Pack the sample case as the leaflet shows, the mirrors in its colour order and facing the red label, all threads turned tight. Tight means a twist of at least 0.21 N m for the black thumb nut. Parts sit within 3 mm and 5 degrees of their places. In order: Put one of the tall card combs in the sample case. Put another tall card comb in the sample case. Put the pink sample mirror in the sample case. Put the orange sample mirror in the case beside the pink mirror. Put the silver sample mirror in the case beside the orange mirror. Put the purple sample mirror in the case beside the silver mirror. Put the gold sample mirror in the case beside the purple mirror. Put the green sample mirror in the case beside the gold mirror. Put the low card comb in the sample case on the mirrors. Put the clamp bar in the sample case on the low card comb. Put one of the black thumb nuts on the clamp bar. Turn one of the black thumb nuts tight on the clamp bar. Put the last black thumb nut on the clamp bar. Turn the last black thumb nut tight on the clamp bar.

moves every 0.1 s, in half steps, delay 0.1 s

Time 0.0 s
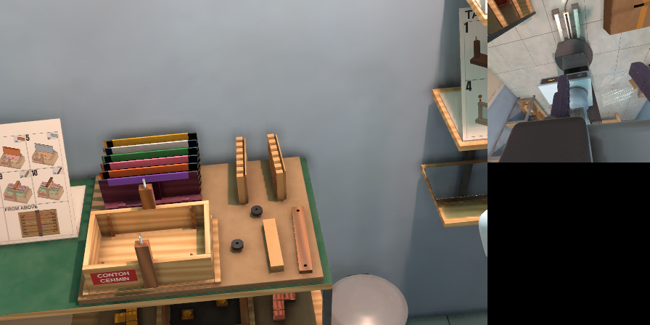C541 R621736494500600500600500507072e616668415

hold
R500496500
R500484500e500484500
R500470500e500468500
R500458500e500458500
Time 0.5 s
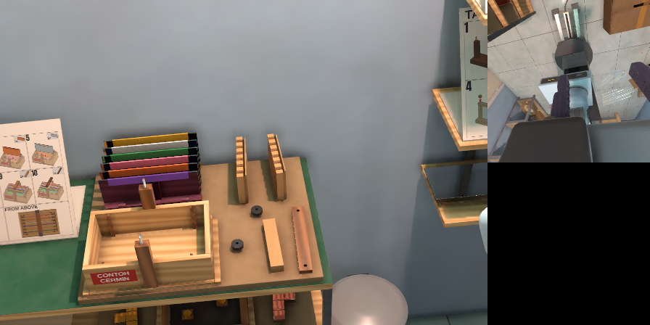C541 R621732494500600500600500507072e616665415

R500450500e501458497
R500448500e501458497
R500456500e500458500
R500458500e500458500
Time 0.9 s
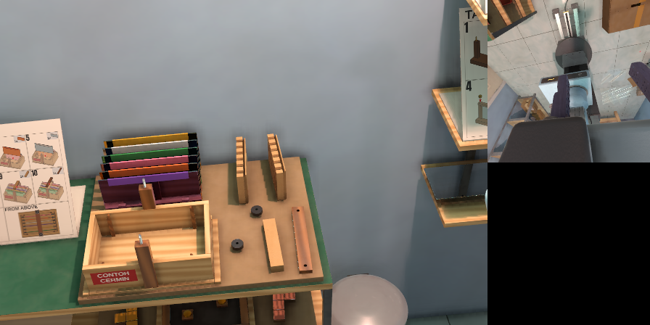C541 R621722494500600500600500507072e616655414

R500460500e500458500
R500460500e500458500
R500460500e500458500
R500458500e500458500
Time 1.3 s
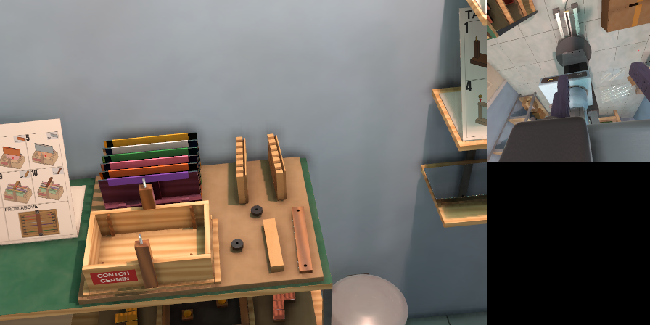C541 R621713494500600500600500507072e616646414

R500464500e498460501
R500476500e499462503
R500490500
hold
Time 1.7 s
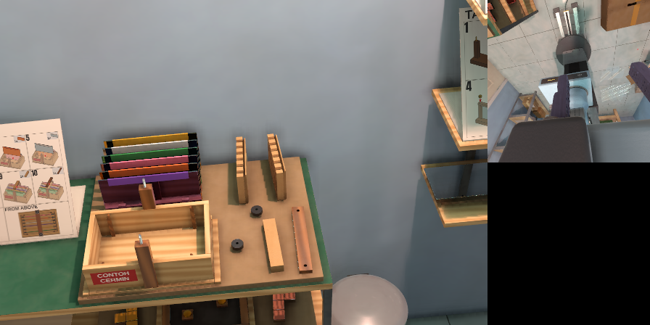C541 R621708494500600500600500506072e616639415

hold
hold
R500500500
B500500501
B502500506
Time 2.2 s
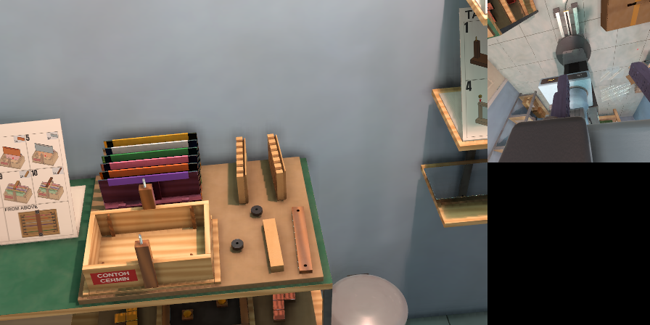C541 R621708494500600500600500507072e616639415

B506500514
B510500524
B514500533
B518499542
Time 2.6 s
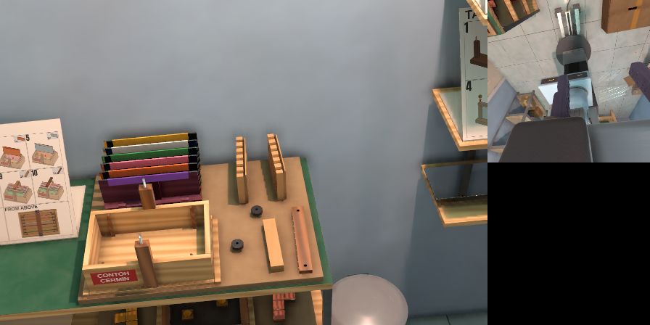C541 R613708498500600500599500513072e613639418

B522498551
B525498558
B528496564
B531494569
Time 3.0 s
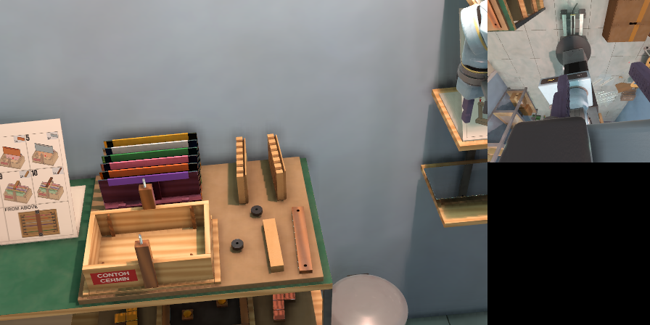C541 R592708506501600500595499530072e606639428

B533492574
B534489578
B534487579
B534485581
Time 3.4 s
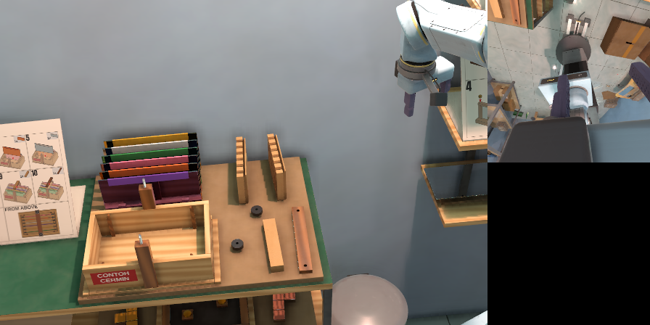C541 R562708513501600500584499554072e597639439

B533483581
B532482580
B530480577
B526479572
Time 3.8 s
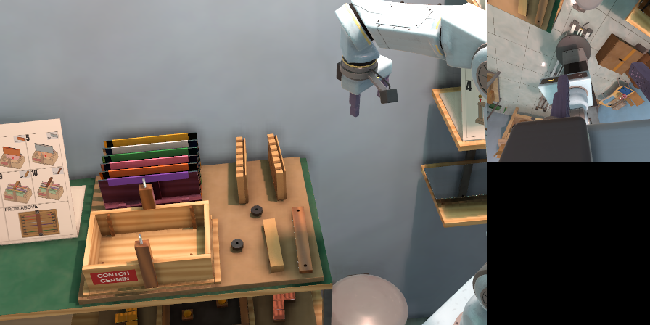C541 R538708514501600500569499572072e588639450

B523480569
B519482562
B516483556
B514484548
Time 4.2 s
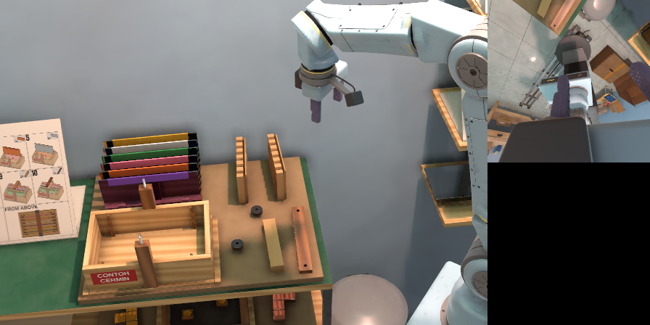C541 R523708510501600500556499583072e583639456

B511486540
B505493532
B501499523
B499501513
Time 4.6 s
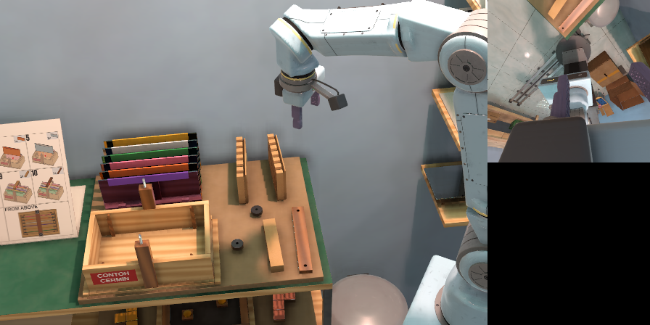C541 R516708505500600500548500588072e580639458

hold
hold
hold
hold
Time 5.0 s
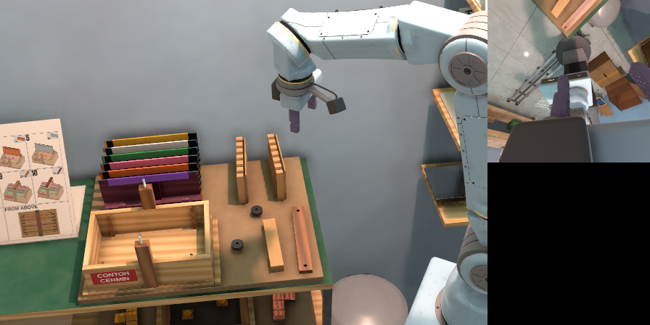C541 R516708504500600500547500588072e580639457

hold
hold
R493514514500506500472
R483528530500514500500
R472548549500522500500
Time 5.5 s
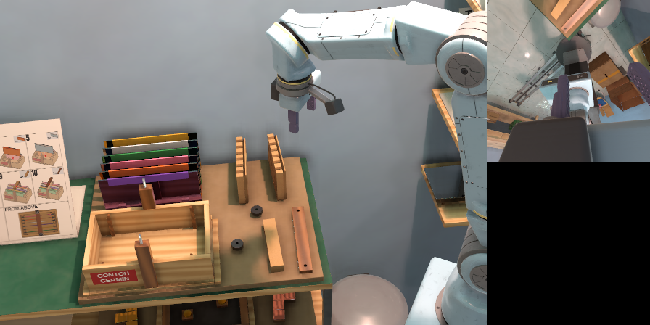C541 R514711507500600500551500586060e577640459

R466558562500528500500
R464564569500532500500
R463568572500534500500
R462568570501534502500
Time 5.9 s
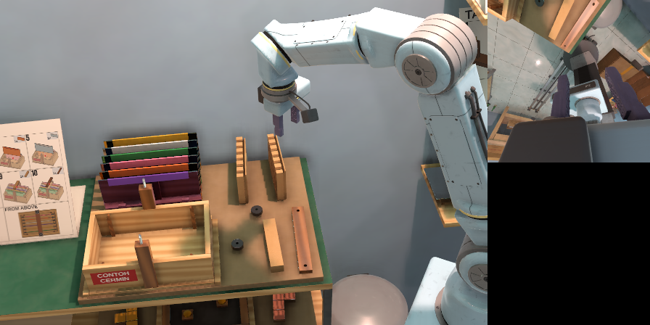C541 R506724521501600500570500572044e563647469

R462566570501534502500
R462566570501532502500
R462566570501532502500
R463568572500534500500
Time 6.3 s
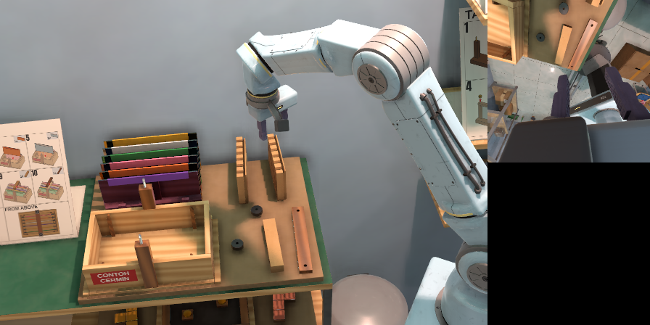C541 R498739537500600500585500552044e549658480

R463568572500534500500
R460568571501532502500
R462566570501532502500
R462566570500534500500
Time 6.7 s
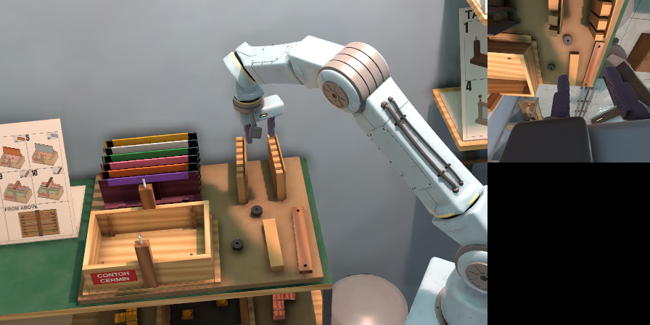C541 R490754552500600500595500530044e537673492

R462566570500534500500
R462566570501532502500
R465564563501530502500
R474556545501520502500
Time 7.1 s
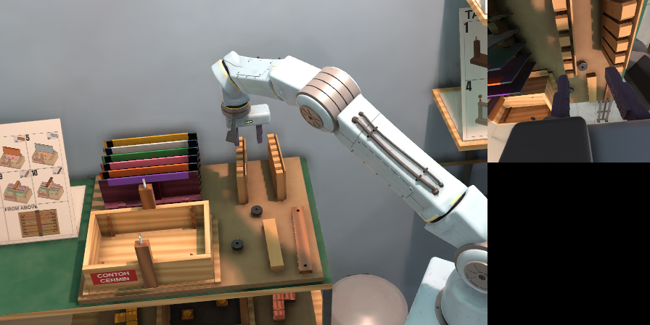C541 R482768567500600500600500506044e529695504

R486542523501510502500
R495520508
R499506503500502500500
hold
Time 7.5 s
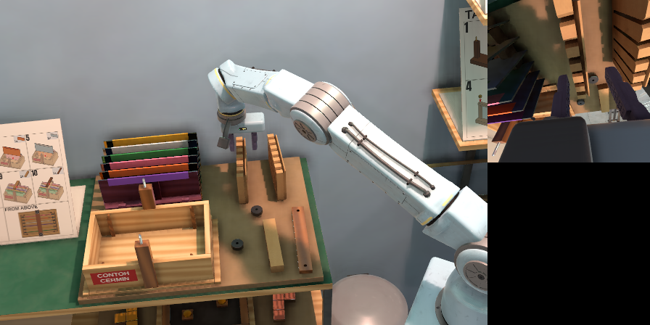C541 R480774570500600500600500501044e527701507

hold
R499514498
R499528498
R500540500
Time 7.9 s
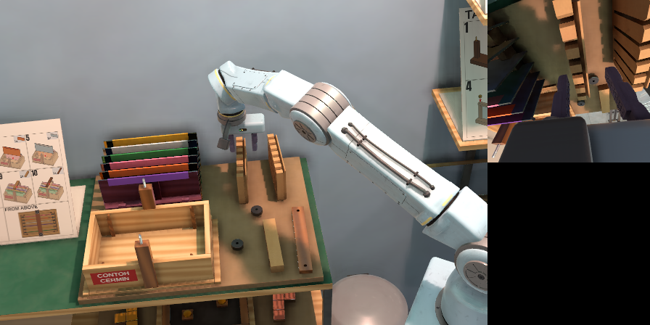C541 R480777570500600500600500501044e527702507

R503544501
R503540501
R504528500
hold
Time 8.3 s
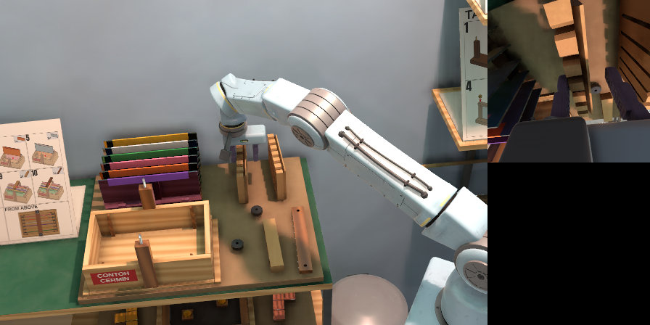C541 R481785570500600500600500501044e526706508

R502502499
hold
R498500501500500500460
R498500501500500500460
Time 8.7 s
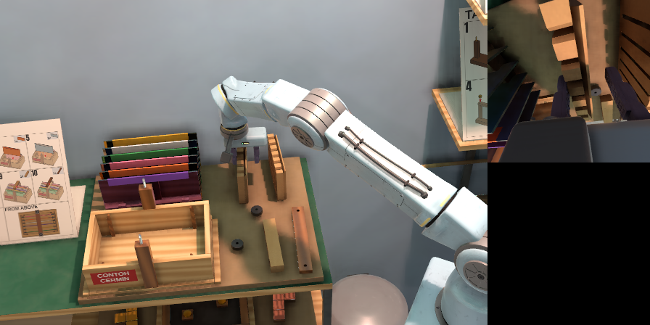C541 R481785570500600500600500501043e526706508

R500502500500500500460
R502500499500500500465
hold
hold
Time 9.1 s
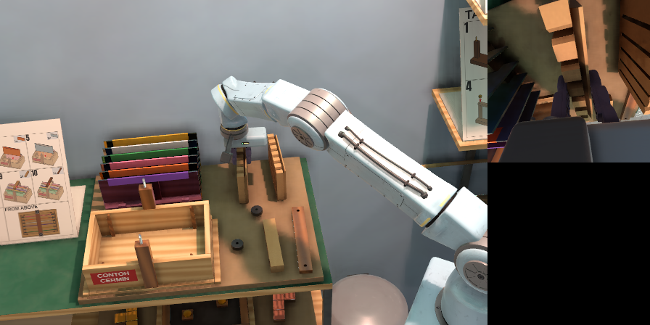C541 R481785570500600500600500501023e526706508

hold
hold
R498480501
R500458500
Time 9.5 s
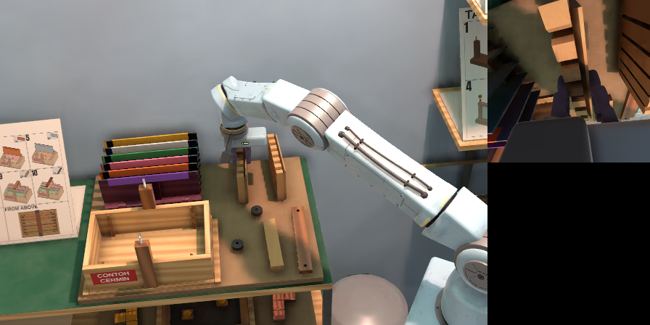C541 R481784570500600500600500501023e526705508

R500434500
R500422496
R491424479
R483438459500498500500
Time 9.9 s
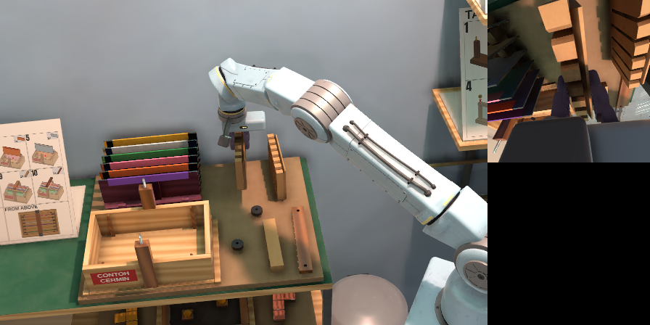C541 R480768568500600500600500501023e528697505

R471460433
R463480417499498498500
R459490407
R459490407500498500500
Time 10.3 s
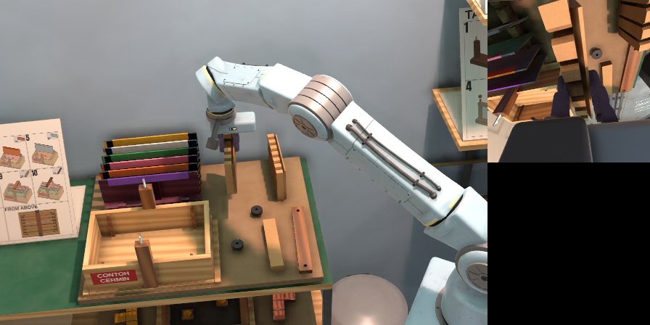C541 R473763551500600500600500502023e525688493

R461488406500496500500
R461490406
R459490407
R460490409500498500500
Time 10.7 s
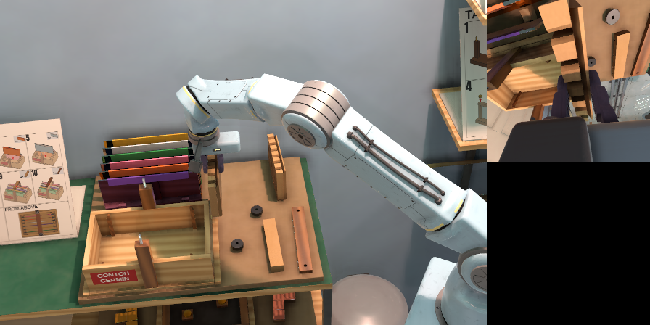C541 R464760531500600500600500504023e522683480

R461490411
R466494417499498498500
R474504441
R487516468500498500500
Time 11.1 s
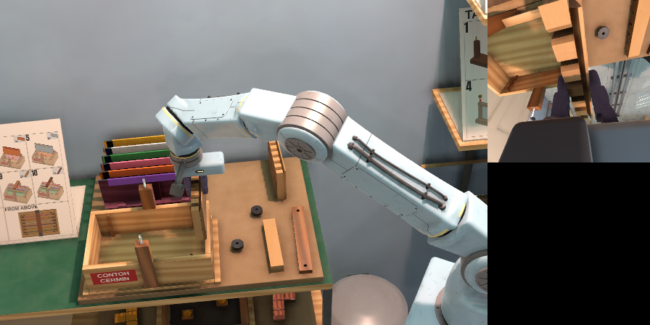C541 R457759514501600500600499505023e520681470

R495514489
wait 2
R500500500
R500502500
R500512500
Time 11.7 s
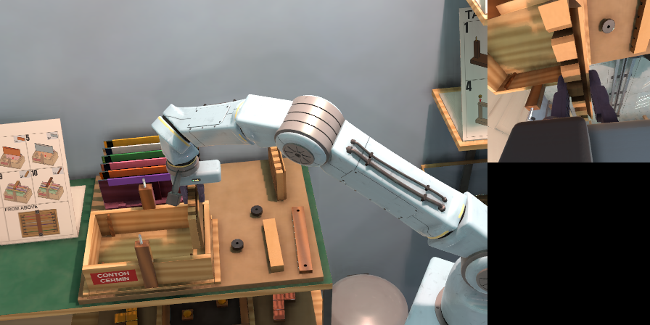C541 R456761513501600500600499506023e519682469

R500524500
R500532500499500503500
R500536500
R502548499
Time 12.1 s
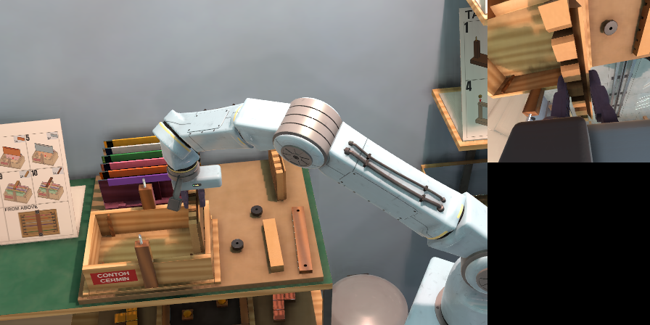C541 R456767513500600500600500506023e518684470

R500560500
R498560501
R498550501
R500538500
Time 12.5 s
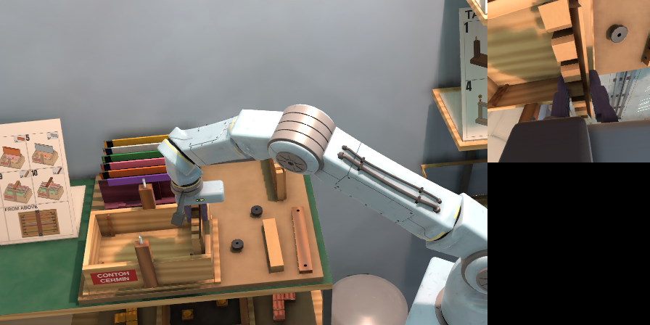C541 R456779513500600500600500506023e515689471

R500526500
R500512500
R500506500
hold
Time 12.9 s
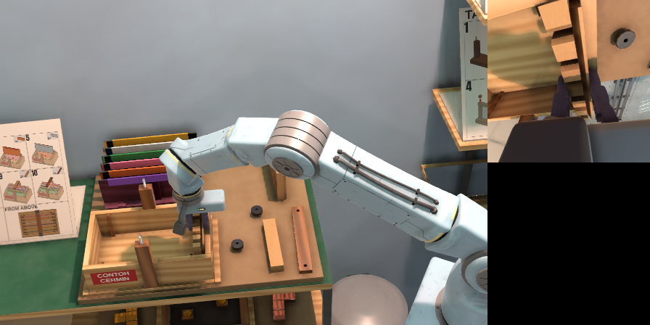C541 R456783513500600500600500506023e514691472

hold
R500506500500500500513
hold
hold
hold
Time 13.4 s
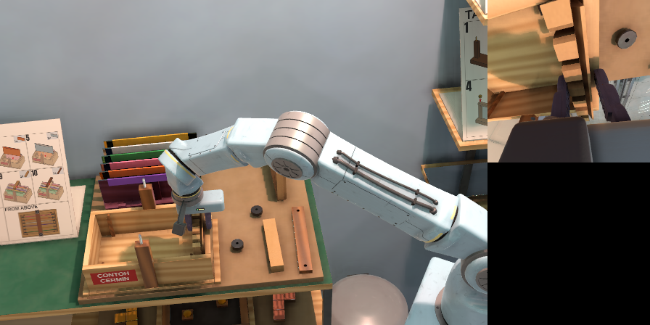C541 R456783512500600500600500506035e514691472

R501494502
R498474501
R505452511500500500508
R518444531
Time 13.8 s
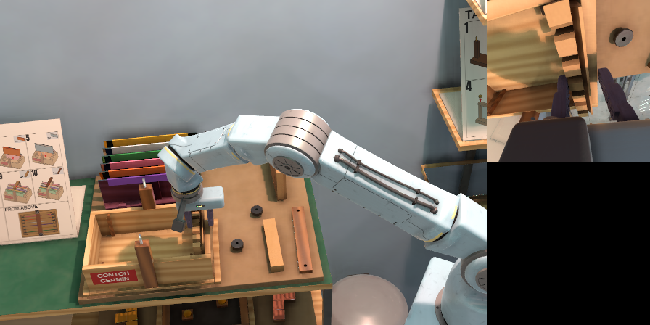C541 R457776514500600500600500506040e515688472

R535458558500498500500
R553480582
R559498591
R560504592502498499500
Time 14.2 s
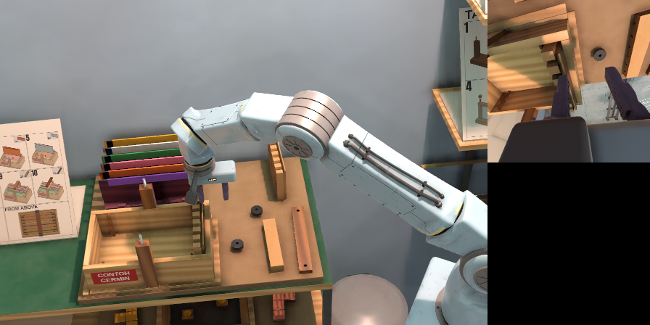C541 R466773529500600500600500507044e521685480

R560502592
R559502591501498502500
R558502593
R560502592502498499500
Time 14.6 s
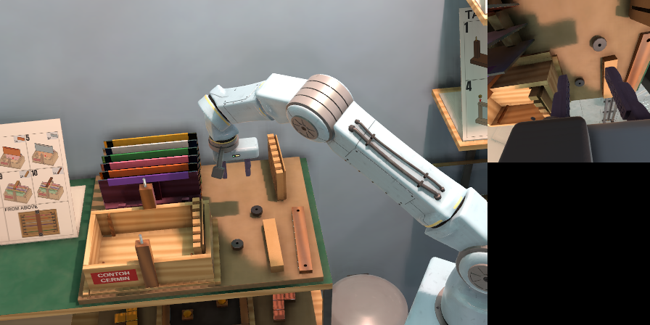C541 R479773549499600501600501509044e527686493

R560502592502498499500
R557502592
R559502591500498500500
R559504591
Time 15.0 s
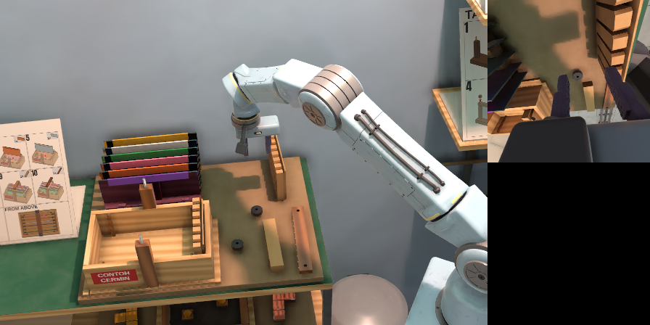C541 R492773569500600501599500510044e533690506

R551502579503498501500
R537502557
R522500534
R510500515500500500500
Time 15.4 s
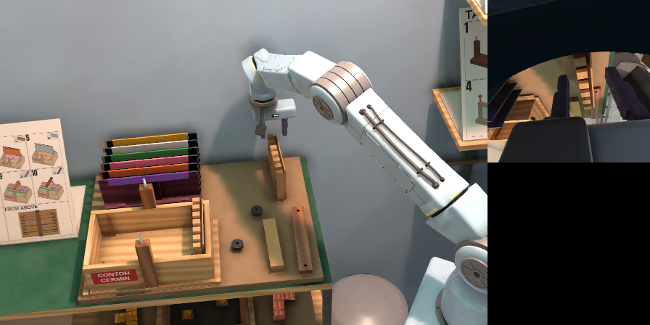C541 R501774582500600502599500511044e538695514

hold
hold
hold
R500512500
R500528500
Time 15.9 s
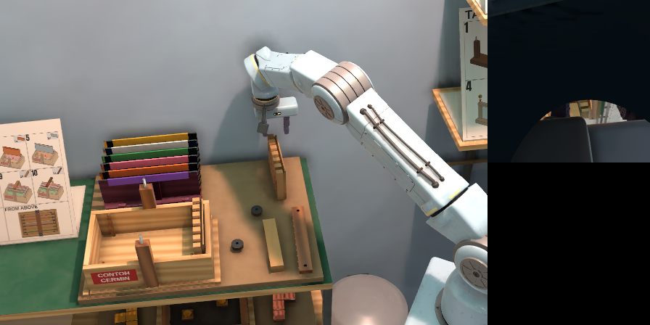C541 R501774583500600502599500511044e538695514

R500542500
R502546499
R504538500
R506526501
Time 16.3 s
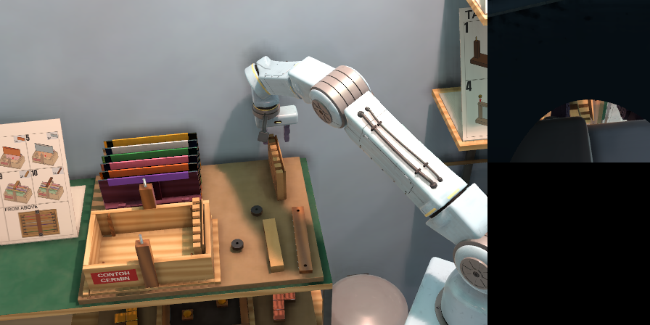C541 R501783583500600502599500511044e537699516

R503514501
hold
hold
R500498500500500500460
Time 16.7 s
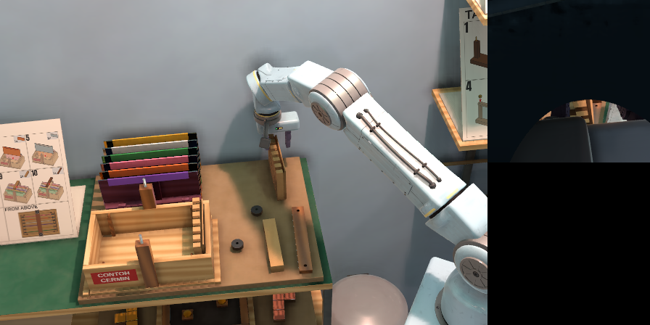C541 R502785583500600502599500511044e537700516

R500500500500500500460
R500500500500500500460
R500500500500500500467
hold
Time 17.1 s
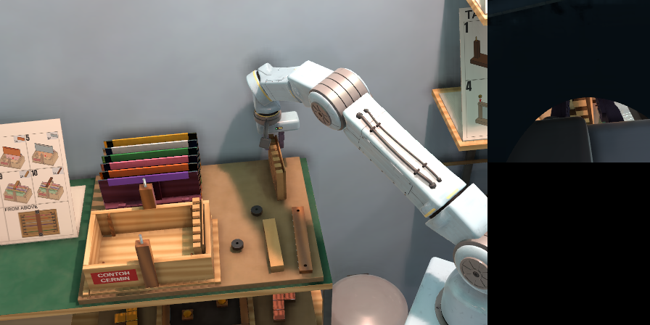C541 R502785583500600502599500511023e537700516

hold
hold
hold
R500476500
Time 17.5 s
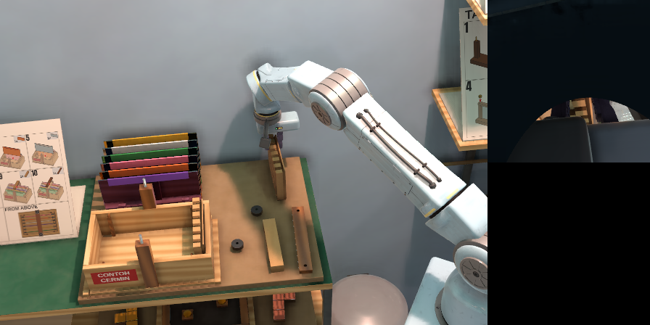C541 R502785583500600502599500511023e537700516

R500450500500498500500
R496422493500494500500e502464482
R487412484500484500500
R464422459500454500500
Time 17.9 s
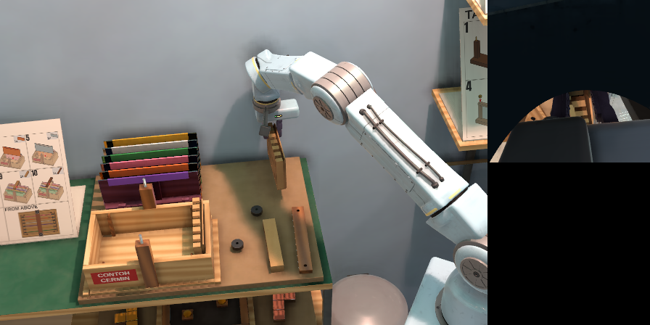C541 R500770581499600502598500517023e538692512

R444444436500426500500
R431458423498414501500
R430462421498410501500
R431464423501410502500
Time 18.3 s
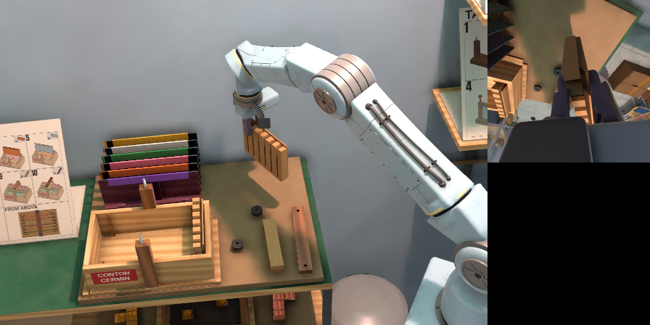C541 R487759566498600501570501571023e537684505

R427464421502410503500
R426464422502410506500
R424466423504410509500
R423466426507410510500
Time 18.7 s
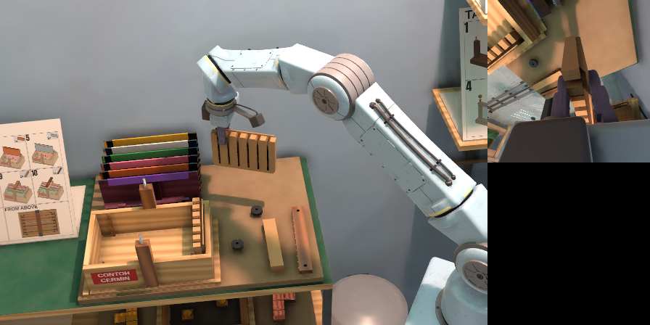C541 R469751547492600500501500600023e535681499

R422466427509410513500
R419468426510410515500
R422468427511412514500
R419468426514412515500
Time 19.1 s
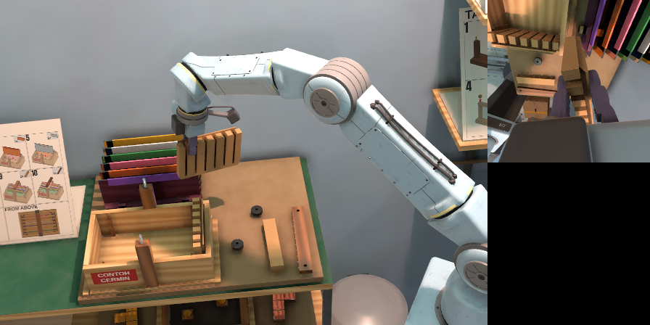C541 R453745533484599500445491583023e532680494

R419470426517412515500
R420472428520414516500
R419474426521416515500
R417494427520424513500
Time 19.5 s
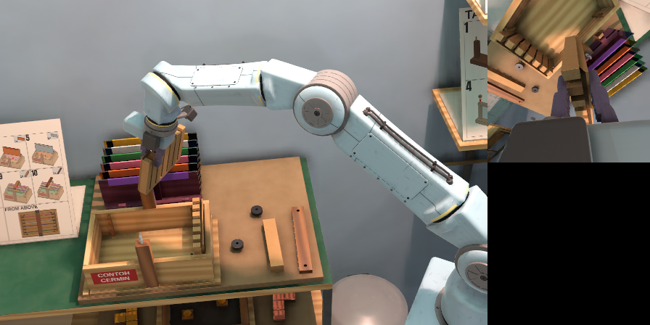C541 R433738515472596499406473522023e526684489

R419520431518436512500
R429552441511456510500
R438574452506476506500
R447588463500492504500
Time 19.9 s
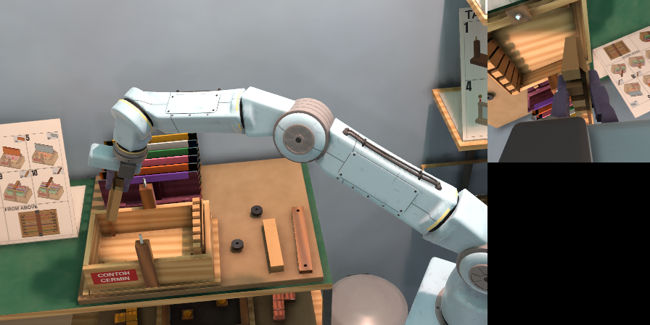C541 R418750503467594498406467493023e515697484

R456590469
R468572476498502501500
R476550482497502499500
R490524492498502501500
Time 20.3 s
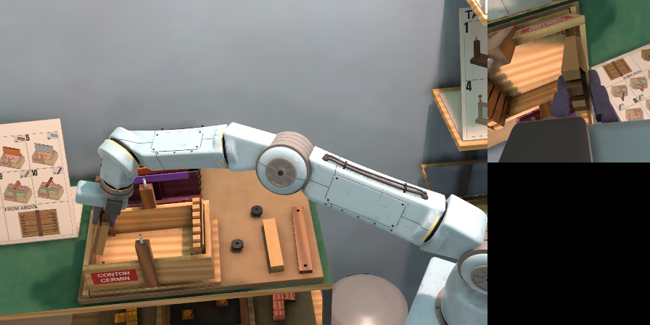C541 R412764498467594496406467494023e508711480

hold
R501498502
R500500500
hold
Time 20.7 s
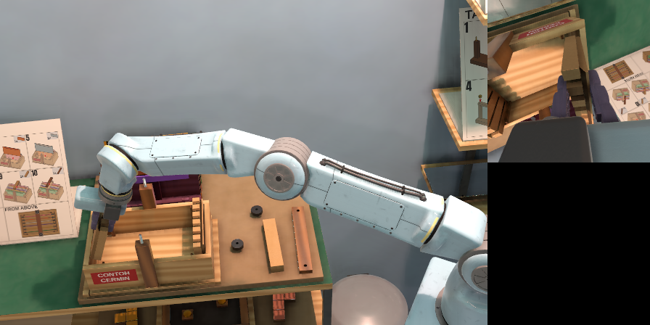C541 R412765498466594496406466494023e508712480

hold
R497504499
R496512498499498498500
R496518498
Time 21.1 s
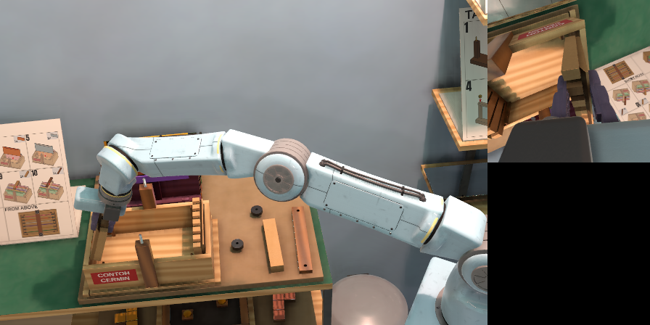C541 R411766497467594496406466494023e507714480

R497518499
R497514499
R494512499500500500509
R496508500
